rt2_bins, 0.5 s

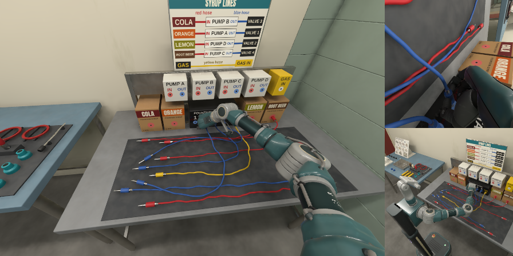R 746 -150 39, 67 -16 -72, -4 97 -26, 5, tips 18 32 107, 18 60 109, 6 45 62, -10 43 56, -22 41 51. Base. Head -6 41. Camera 137 -11 564, 75 -8 -66, -10 -99 0

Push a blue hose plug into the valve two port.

0 133 127 129 128 128 128 255 128 128 128 128 128 128 128 128 128 128 128 128 128 128 128 128 128 128 128 128
